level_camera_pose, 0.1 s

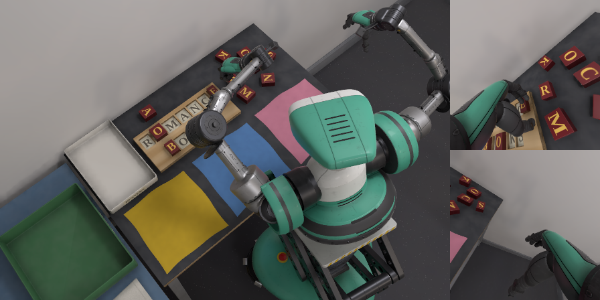R 406 1341 1078, 0 100 0, -47 0 88, 96, tips 15 -12 123, 21 106 124, 4 106 125, -13 107 122, -28 104 102. L -25 1432 968, -12 98 -17, 77 -1 -64, 41, tips 15 -19 124, 24 -75 125, 7 -75 125, -10 -40 66, -22 -39 60. Base. Camera 1520, -3 90 44, 100 4 0
R602835519500600500453500588096t500500500i500500500m500500500r500500500l500500500 L494858492488598483577499436041t500500500i500500500m500500500r500500500l500500500 B500500500

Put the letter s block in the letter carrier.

L497858496486598486567499426041r500500499
